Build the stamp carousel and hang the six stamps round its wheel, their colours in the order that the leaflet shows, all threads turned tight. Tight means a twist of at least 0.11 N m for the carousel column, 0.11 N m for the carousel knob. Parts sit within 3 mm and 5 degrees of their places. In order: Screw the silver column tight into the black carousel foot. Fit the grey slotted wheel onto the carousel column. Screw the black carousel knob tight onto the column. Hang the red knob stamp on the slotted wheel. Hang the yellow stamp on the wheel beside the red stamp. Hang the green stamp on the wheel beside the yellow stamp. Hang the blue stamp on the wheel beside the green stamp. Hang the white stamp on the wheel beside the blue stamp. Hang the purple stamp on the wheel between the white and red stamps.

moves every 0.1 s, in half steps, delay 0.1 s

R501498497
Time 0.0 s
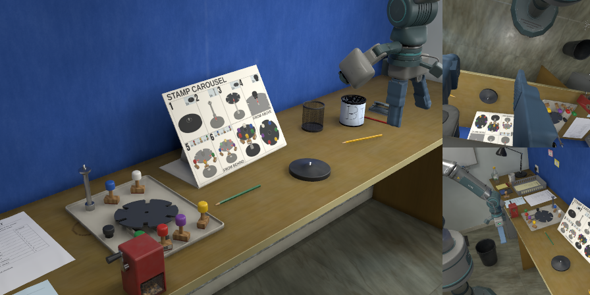C526 R597614513500600500419500441090e625485449

B502502500
B509507500
B518514500
B528521500
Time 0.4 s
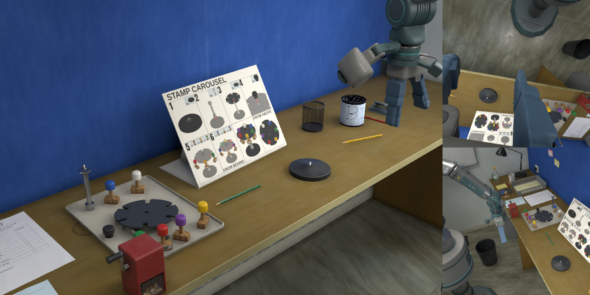C526 R594614514499600500419500441090e621485450

B536528500
B544534500
B550539500
B554542500
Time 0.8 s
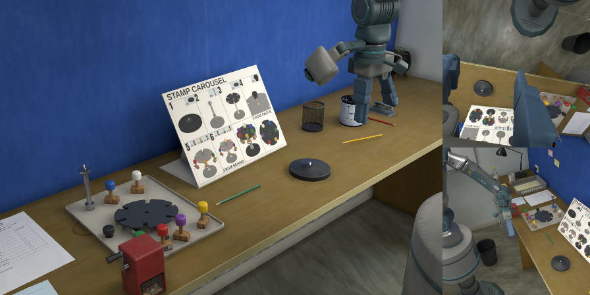C526 R574614520499600500419500441090e601485456

B556544500
B557545500
B557544500
B554542500
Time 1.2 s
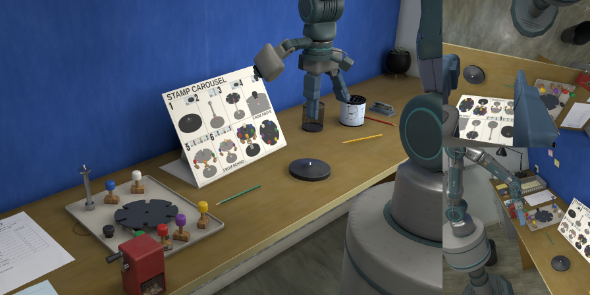C526 R546614528500600500419500441090e574485464

B550538500
B544534500
B537528501
B528522501
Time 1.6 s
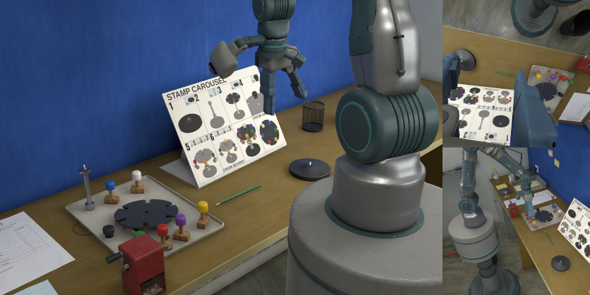C526 R524614534500600500419500441090e552485470

B519515500
hold
hold
hold
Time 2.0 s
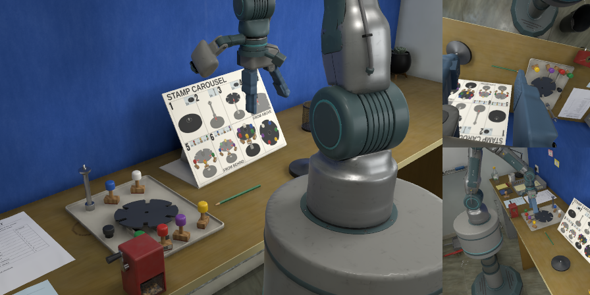C526 R518614536500600500419500441090e546485471

hold
hold
hold
hold
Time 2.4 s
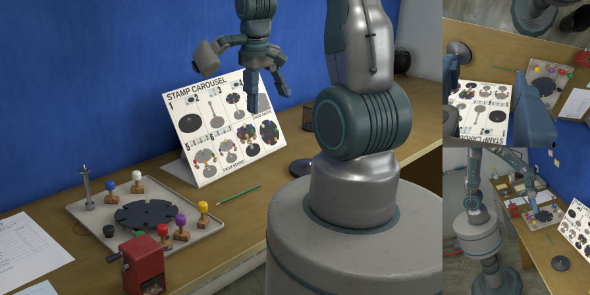C526 R518614536500600500419500441090e546485472

hold
R472506501500480500500
R442514506500458500500
R410522511500432500500
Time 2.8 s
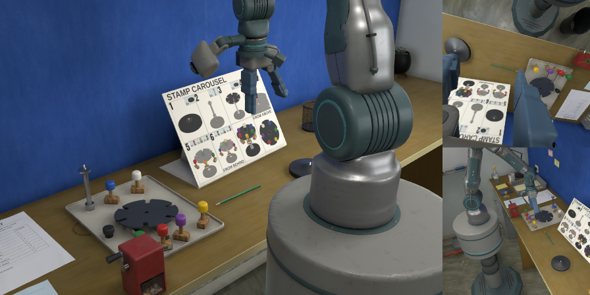C526 R513615537500600500428500431090e543486474

R397526513500416500460
R389528511500406500460
R386528510499404503460
R387526512499402503500
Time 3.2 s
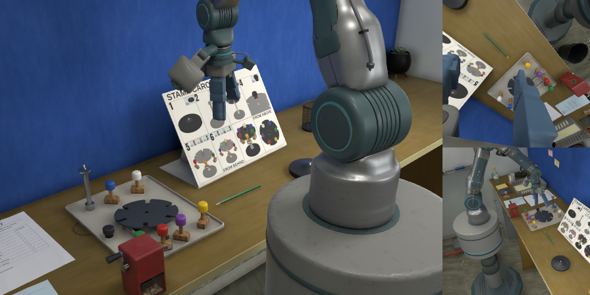C526 R491621539501600500481500402074e531492482

R388528514499404503471
R386528515499404503500
R385528513499404503500
R387528512501404502500
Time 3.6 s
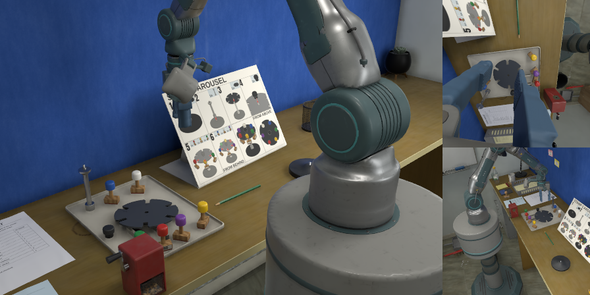C526 R468627542500600499547499412045e517501489

R388528514501404502500
R388528514499404503500
R386528515499404503500
R388528514499404503500
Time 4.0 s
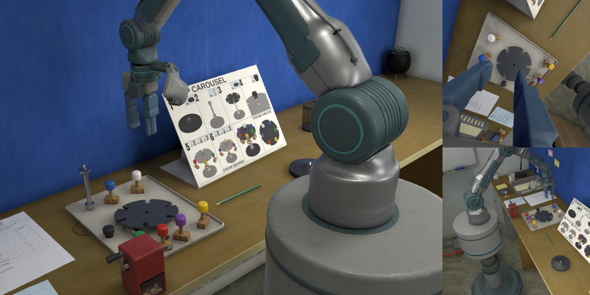C526 R445633545501600499592499460045e503513494

R388526514501404502500
R391526514502406503500
R394526515502410503500
R405524515499418503500
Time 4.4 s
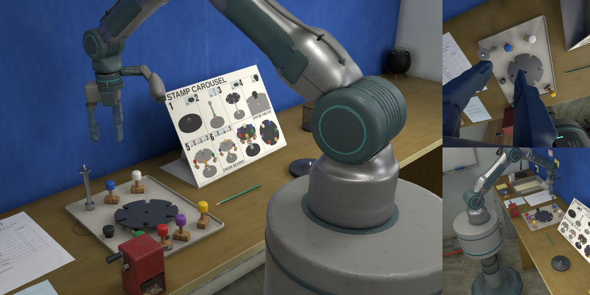C526 R423639548501600500597499525045e489530497

R418524512499428503500
R440526509500444504500
R461528506502460503500
R483526503501478502500
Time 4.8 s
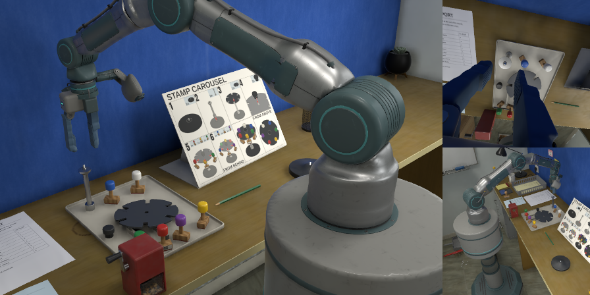C526 R409645550501600499578500562045e481545499

R497520502501490502500
R503510501
hold
hold
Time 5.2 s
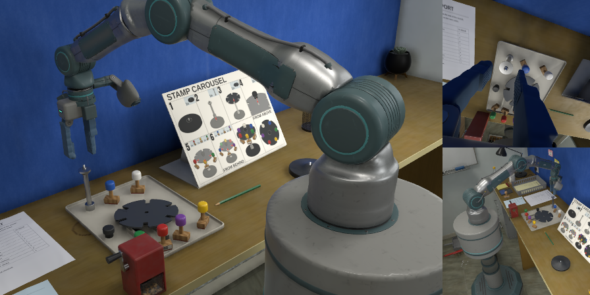C526 R408648550500600500575500566045e481547499

hold
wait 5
R506494499
hold
hold
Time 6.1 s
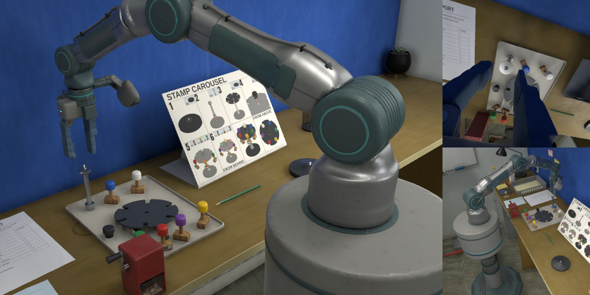C526 R409647550500600500576500565045e481546499

hold
R504526495
R504552491
R504564491
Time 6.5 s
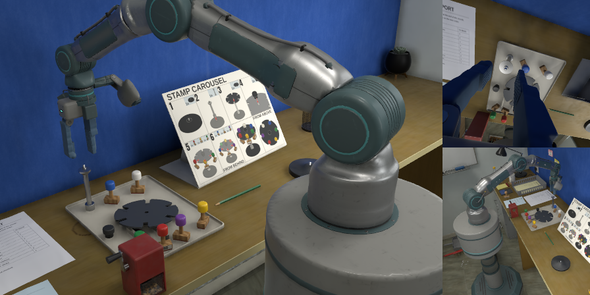C526 R409651550500600500576500565045e480549499

R502550496
R501534494
R499524494
R497514495
